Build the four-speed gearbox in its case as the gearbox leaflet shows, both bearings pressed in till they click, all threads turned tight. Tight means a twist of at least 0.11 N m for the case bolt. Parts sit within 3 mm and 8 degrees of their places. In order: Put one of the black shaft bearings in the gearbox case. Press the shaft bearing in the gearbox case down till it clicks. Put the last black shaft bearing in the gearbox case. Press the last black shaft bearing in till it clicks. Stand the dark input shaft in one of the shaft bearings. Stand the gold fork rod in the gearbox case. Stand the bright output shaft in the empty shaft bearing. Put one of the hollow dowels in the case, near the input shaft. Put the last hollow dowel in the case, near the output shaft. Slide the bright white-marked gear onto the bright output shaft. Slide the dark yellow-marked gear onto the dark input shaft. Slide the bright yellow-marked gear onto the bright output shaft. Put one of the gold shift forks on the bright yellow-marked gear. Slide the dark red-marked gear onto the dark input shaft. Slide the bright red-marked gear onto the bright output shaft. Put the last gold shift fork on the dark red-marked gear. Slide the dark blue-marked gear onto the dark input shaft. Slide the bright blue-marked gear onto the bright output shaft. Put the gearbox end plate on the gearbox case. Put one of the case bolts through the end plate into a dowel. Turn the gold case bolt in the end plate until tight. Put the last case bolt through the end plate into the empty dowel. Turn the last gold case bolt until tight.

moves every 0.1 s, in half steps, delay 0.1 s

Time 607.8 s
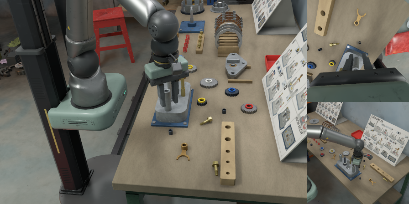C533 R500641452500600501407500464028e443547512

R499552478
R497534485500502500500
R499518490500502500500
R500506496
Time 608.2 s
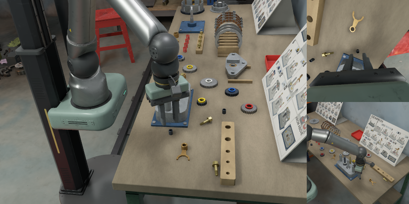C533 R499650449500600500406500466028e446549508

hold
hold
R502520501
R503540502
R502540501
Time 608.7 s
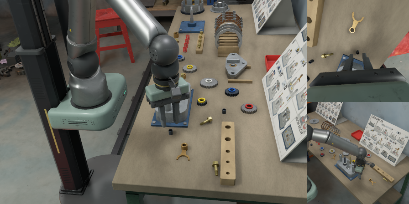C533 R500653449500600500406500466028e447549506

R500526500
R500512500
hold
hold
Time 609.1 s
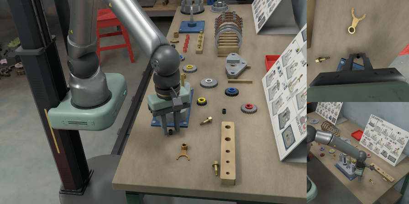C533 R500658449500600500406500466028e448550505

R500500500500500500472
hold
hold
hold
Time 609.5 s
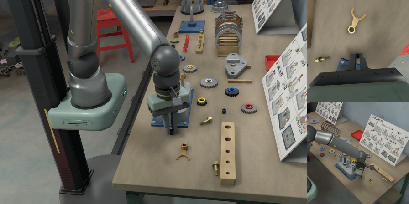C533 R500658449500600500406500466010e448550505

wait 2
R500482500
R501460503
R501440514
R503426523
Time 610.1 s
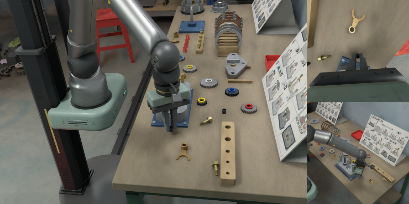C533 R500652449500600500406500466010e446548509

R503416532
R504412537
R505418542
R504432549
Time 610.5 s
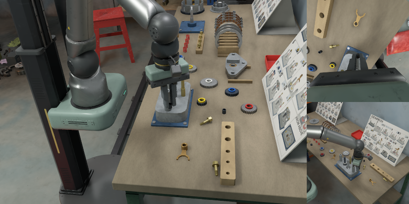C533 R501633457500600500406500466010e439544518

R508452567
R508470586
R509484596
R510492598
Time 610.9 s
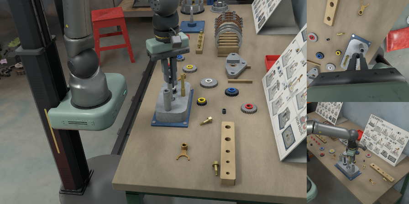C533 R502624473500600500406500466010e432542528

R511498601
R510504598
R507512583
R505518563
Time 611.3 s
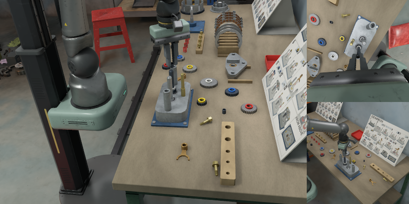C533 R505624495500600500406500466010e426542535

R504516541
R502512524
R501506510
R501502503
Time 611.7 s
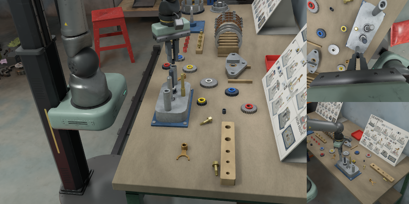C533 R505627503500600500406500466010e425542536

hold
hold
R500506500
R500514500499500502500
R500516500
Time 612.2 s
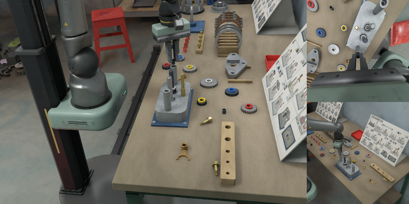C533 R505628503500600500406500466010e426542536

R500512500
R500510500
R500510500
R500506500
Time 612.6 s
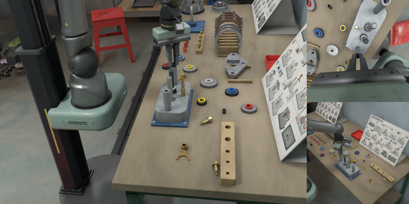C533 R505631503500600500406499466010e427542535

hold
hold
R500500500500500500511
hold
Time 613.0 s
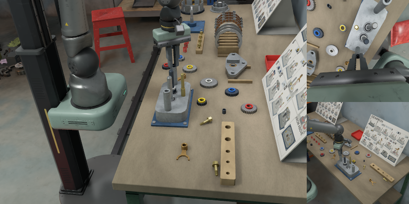C533 R505631503500600500406499466019e427542535

hold
hold
R500492500
R503476499
